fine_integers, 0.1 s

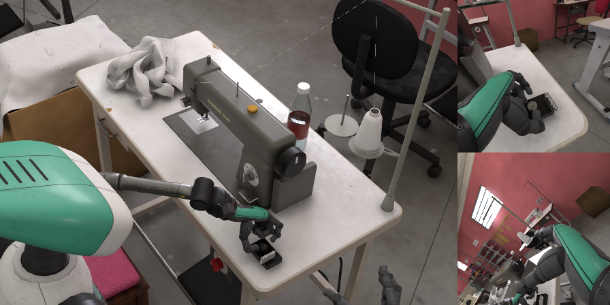R 543 -265 312, 20 98 1, 98 -20 8, 96, tips 15 -12 123, 21 106 124, 4 106 125, -13 107 122, -28 104 102. L 600 62 33, 5 -52 -85, -99 9 -11, 20, tips 17 -22 106, 17 -71 108, 6 -43 74, -10 -40 66, -21 -39 59. Camera -93 -698 1315, 43 58 -69, 82 -57 4
54279,-26522,31213,-13134,-11608,-14194,9600,1493,-1201,12307,2112,10563,12425,394,10631,12533,-1255,10666,12163,-2812,10436,10223,60022,6234,3325,18264,-20540,6215,2033,1715,-2205,10597,1689,-7147,10772,606,-4329,7419,-977,-4011,6568,-2115,-3901,5928

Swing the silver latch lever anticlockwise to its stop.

54287,-26545,31200,-13136,-11610,-14197,9600,1492,-1200,12307,2112,10562,12425,393,10631,12533,-1256,10666,12164,-2812,10435,10223,60085,4897,3649,18271,-20888,6829,2025,1709,-2184,10596,1692,-7154,10768,607,-4320,7421,-979,-4012,6580,-2089,-3904,5933
